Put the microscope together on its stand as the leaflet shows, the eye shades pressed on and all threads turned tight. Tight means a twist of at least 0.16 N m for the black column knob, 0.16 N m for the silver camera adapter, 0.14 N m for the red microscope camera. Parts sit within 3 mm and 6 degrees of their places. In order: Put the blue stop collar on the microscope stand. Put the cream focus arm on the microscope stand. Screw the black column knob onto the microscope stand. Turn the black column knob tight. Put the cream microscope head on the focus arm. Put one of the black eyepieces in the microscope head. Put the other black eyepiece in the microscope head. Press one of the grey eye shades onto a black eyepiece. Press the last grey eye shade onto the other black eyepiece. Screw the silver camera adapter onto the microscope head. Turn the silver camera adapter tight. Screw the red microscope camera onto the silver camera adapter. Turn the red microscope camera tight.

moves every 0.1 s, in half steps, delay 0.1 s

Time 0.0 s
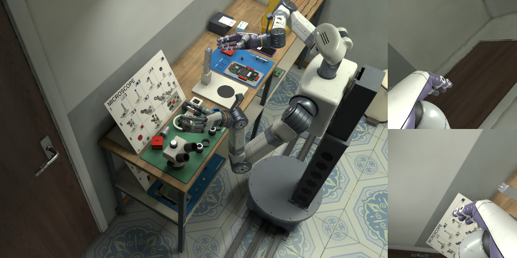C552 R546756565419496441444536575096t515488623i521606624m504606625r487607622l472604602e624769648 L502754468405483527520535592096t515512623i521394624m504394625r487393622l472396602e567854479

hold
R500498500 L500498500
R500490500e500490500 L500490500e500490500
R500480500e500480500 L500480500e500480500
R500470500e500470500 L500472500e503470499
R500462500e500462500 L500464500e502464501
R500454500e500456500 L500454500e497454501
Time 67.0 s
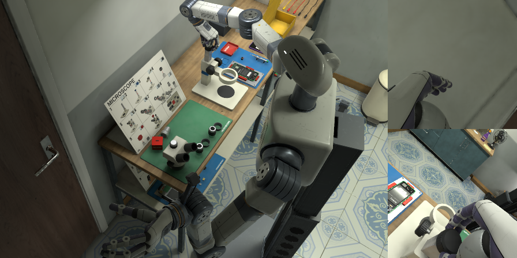C552 R529792604500600500590500457032t515522624i523569626m506570626r490543556l478542551e566728563 L463688329402483500494535594096t515512623i521394624m504394625r487393622l472396602e522788357

hold
R498500499500498500500t501511497i499494498m500494498
R498500499500496500500t500503500i500499500m500499500
R500500500500492500500t500498500i500501500m500502500
R500500500500484500500t500496500i500503500m500504500
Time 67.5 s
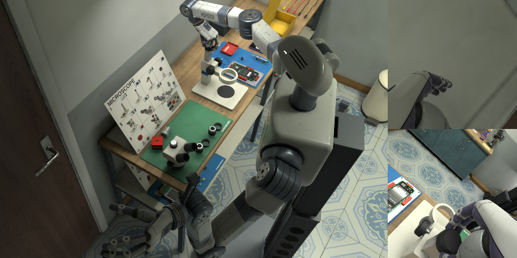C552 R529792604500600500591500458034t515521624i523570626m506570626r490543556l478542551e566728563 L463688329402483500494535594096t515512623i521394624m504394625r487393622l472396602e522788357

R500500500500450500500t500494500i500508500m500507500r500500501l500500501e525486513
R500500500500414500500t500494500i500508500r500498504
R500500500500390500500t500498500i500505500m500504500r500499503l501498505
R503500499500386500500r500498506l500499503e574476520
R501500498500384500500i500499500r500499505l501497504
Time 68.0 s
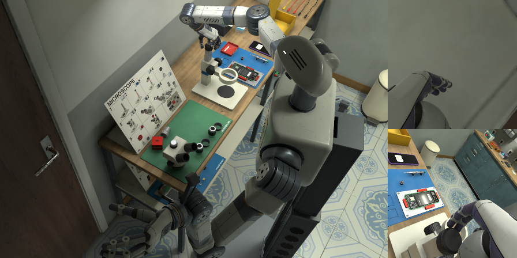C552 R529792604500600500599500516048t515515624i523578626m506578626r490542559l478540554e575725566 L462688329402483500494535594096t515512623i521394624m504394625r487393622l472396602e521788357

R501500498500386500500r500500504l501498503
R500500500500384500500r500500502l501499503
R500500500500384500500r500500502
R500500500500384500500
R501500498500384500500r500500502l500500501
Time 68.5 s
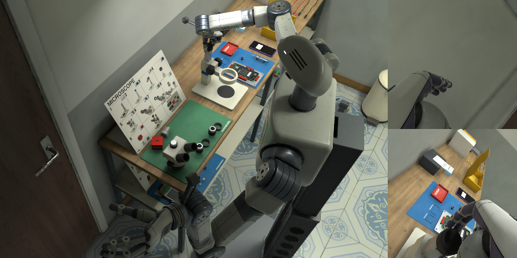C552 R529792604500600500552500586047t515516624i523577626m506578626r490541564l479538558e596721570 L462688329402483500494535594096t515512623i521394624m504394625r487393622l472396602e522788357

R500500500500384500500
R500500500499386502500
R502500501499390502500
R502498501499396502500
R501500503499406502500
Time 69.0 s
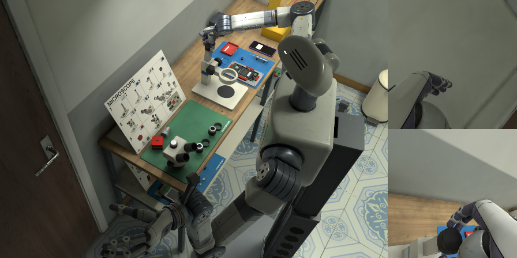C552 R529792603501600500451500587047t515516624i523577626m506578626r490541566l478538559e618720567 L463688329402483500494535594096t515512623i521394624m504394625r487393622l472396602e522788357

R500500504499418502500
R500500504499428502500e515504495 Le502500501
R499498502499430502500
R499498502499430502500
R501502503500430500500
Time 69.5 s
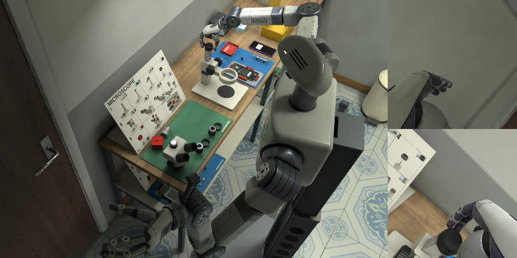C552 R529792603501600500408501538047t515516624i523577626m506578626r490541566l478538559e625719565 L462688329402483500494535594096t515512623i521394624m504394625r487393622l472396602e522788357

R501502503500428500500
R499500502500422500500
R498498499499416502500
R498498499499406502500
R498500499500394500500
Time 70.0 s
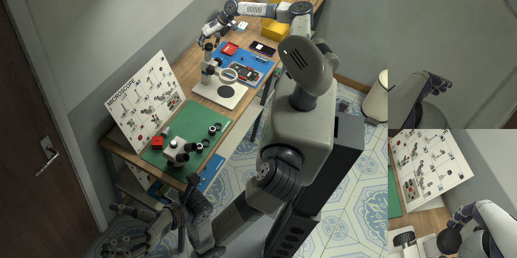C552 R530792604501600500403501475047t515516624i523577626m506578626r490541566l478538559e617720567 L463688329402483500494535594096t515512623i521394624m504394625r487393622l472396602e522788357

R497500501500386500500
R497500501498382499500e355516502
R498502499498382499500
R498500499501382498500
R501502498502382497500
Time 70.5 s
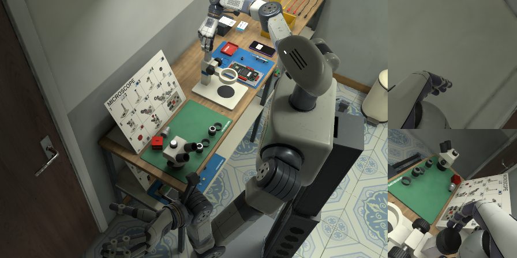C552 R529792604499600500464500407047t515516624i523577626m506578626r490541566l478538559e588723569 L462688329402483500494535594096t515512623i521394624m504394625r487393622l472396602e521788357

R501500498500384496500
R502500497500406496500e371536447
R500500496500448496500
R503500499502482497500
hold
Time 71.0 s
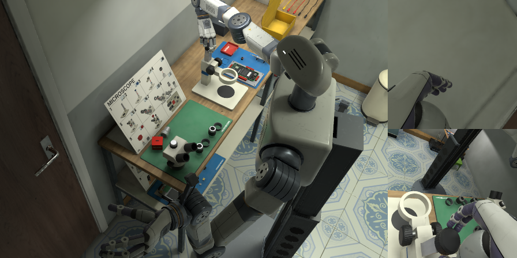C552 R529791604499600500534500406047t515516624i523577626m506578626r490541566l478538559e558730559 L462689328401483500494535594096t515512623i521394624m504394625r487393622l472396602e522788357

hold
R502500501501502498500t500505500i500494500m500494500
R497500501501504498500
R498500499500506500500t500505500i500494500m501494500
R501500498500506500500t500504500i500494500m501494500
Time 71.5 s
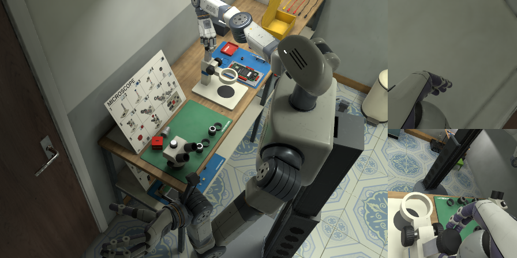C552 R529791604500600501533501406038t515520624i524572626m506573626r490541566l478538559e558730559 L462688329402483500494535594096t515512623i521394624m504394625r487393622l472396602e522788357

R502500501t500501500i500494500m500494500
R502500501500506500500t500499500i500499500m500494500
R499500502500510500500t501507499i500496499m500497498r500500499
R499500502500516500500t502514497i499493498m500494497r500500497l501501498
R501502503500528500500t502520495i499490497m499492496
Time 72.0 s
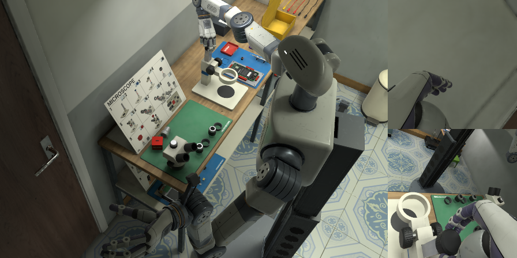C552 R529791604500600501527500404035t514520625i524570626m507570626r490541566l478538559e559730560 L463688328402483500494535594096t515512623i521394624m504394625r487393622l472396602e522788357

R502500501502546501500t502518496m499491497r500500497l501501497
R502500501502576501500i499489497m499490497r500500497
R502500501501602503500l500500498
R502500501501618503500r500500497l500500498e656474534
R502500501501622503500
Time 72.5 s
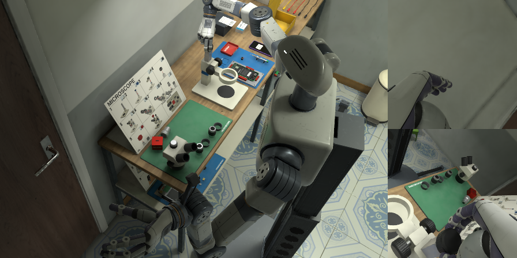C552 R529792604501600501481501402032t514522624i524569625m506569625r490541562l479540556e578727567 L462688328402483500494535594096t515512623i521394624m504394625r487393622l472396602e522788357

R502500501501622503500t503518496r500501497l500501498
R502500501500620504500
R502500501500612504500r500501497l500501498
R503500502501604503500
R502500501502592501500
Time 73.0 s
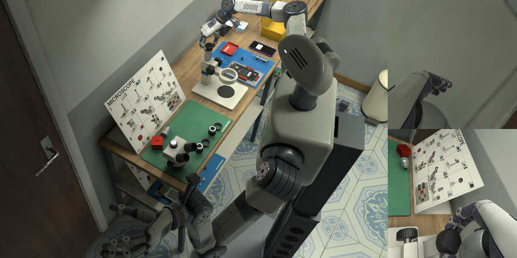C552 R529792604501600501405501470032t514522624i524569625m506569625r490542558l478541552e611720568 L463688329402483500494535594096t515512623i521394624m504394625r487393622l472396602e522788357

R503500499502582501500i498489498r500501499l500501499
R503500499501574503500e538494490
R503500499501570503500
R503500499502568501500
R501500498500568500500
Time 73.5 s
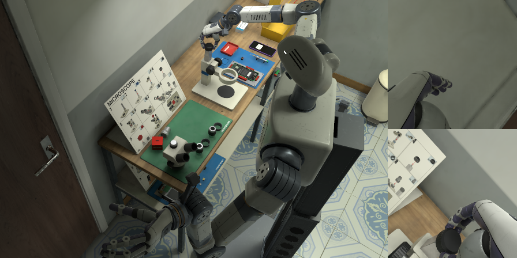C552 R529792604500600500406500534032t514522624i524570626m506569626r490542556l478542551e623718566 L462688329402483500494535594096t515512623i521394624m504394625r487393622l472396602e522788357

R501500498500570500500
R501500498500576500500
R501500498502586501500
R501500498503594499500
R500500500503606499500
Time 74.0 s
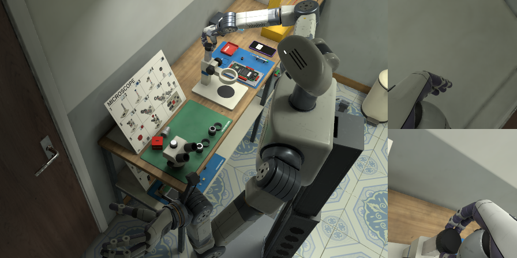C552 R529792604500600500445500583032t514522624i524570626m506569626r490542556l478542551e622718566 L462688329402483500494535594096t515512623i521394624m504394625r487393622l472396602e521788357

R500500500500614500500e419522519
R500500500500622500500
R500500500501622498500e392518513
R498502499501620498500
R498500499501620498500e391512500
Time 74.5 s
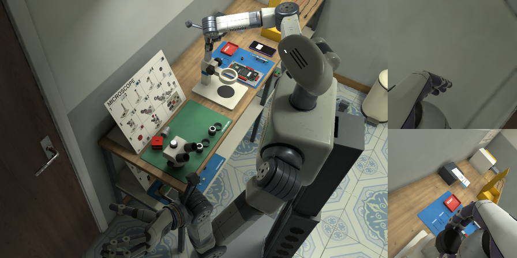C552 R530792604499600500527500596032t515522624i524569626m506569626r490542556l478542551e604723569 L463688329402483500494535594096t515512623i521394624m504394625r487393622l472396602e522788357

R500500500501622498500
R500500500499622497500
R500500500498622499500
R500500500500622500500
R500500500500620500500t504518496i498489497m500491497r499501499e420512478
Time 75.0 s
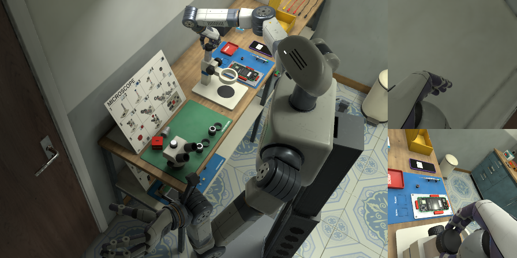C552 R530792604500600501598500519032t514522624i524569626m506569626r490542556l478542551e580727568 L462688329402483500494535594096t515512623i521394624m504394625r487393622l472396602e522788357

R498500499500614500500e424500478
R497500501500576500500
R499500502500534500500
hold
hold
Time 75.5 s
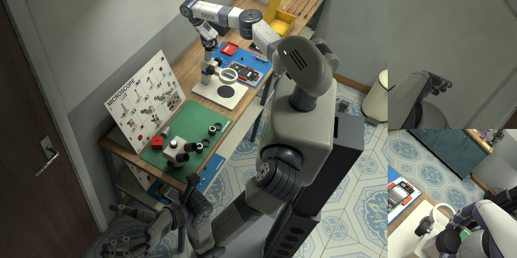C552 R529792604500600501590500456032t515522624i523569626m506569626r489543556l478542551e567728563 L463688328402483500494535594096t515512623i521394624m504394625r487393622l472396602e521788357

R499500502500496500500t503514498i499491498m500493498
R499500502500494500500t501505499i500497499m500498499
R499500502500492500500t500499500i500501500m500501500
R499500502500484500500t500497500i500503500m500503500
R499500502500448500500t500495500i500505500m500505500
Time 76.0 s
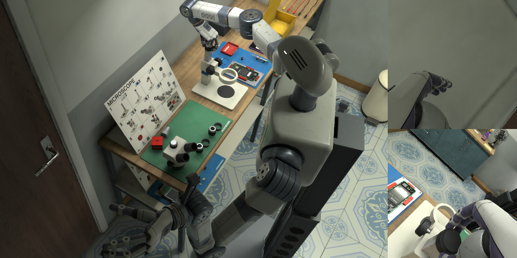C552 R529792604500600501591500459035t515521624i523571626m506570626r489543556l478542551e567728564 L463688328402483500494535594096t515512623i521394624m504394625r487393622l472396602e521788357

R502500501500410500500t500493500i500508500m500508500r500498504l501498503e552476519
R503500499499386497500t500497500i500506499m500508499r500499503l500499503
R501500498499380497500i500503499m500504499r500498507l501498505
R501502498498380499500i500499500m500500499r500500504
R500500500500380500500t500501500r500500504l500500502
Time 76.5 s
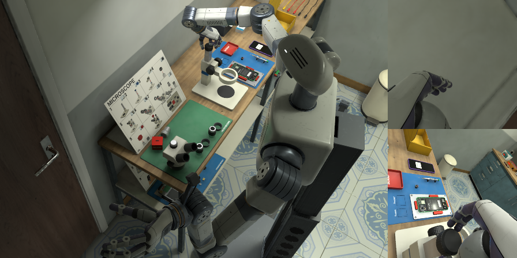C552 R530792604501600501593499537048t515515624i523579625m506579625r490541561l478540555e579724567 L463688329402483500494535594096t515512623i521394624m504394625r487393622l472396602e523788357

R500500500500380500500r500500502l500500502
R498500499500380500500r500500502
R501500498500380500500r500500502
R501500498500380500500l501500502
R501500498500380500500r500499501
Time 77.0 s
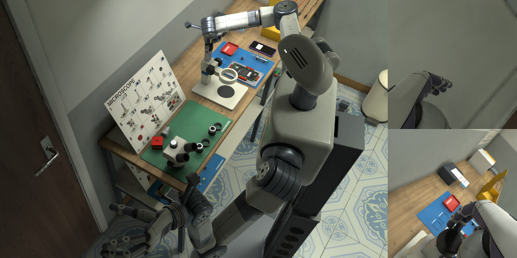C552 R529792604500600501518499598047t515516624i523577626m506578625r490541565l478539558e602721569 L463688329402483500494535594096t515512623i521394624m504394625r487393622l472396602e523788357

R500500500500382500500e593490481
R501498503500394500500r500499501
R501500503500404500500
R501500503497412501500e535498488
R501500503497420501500
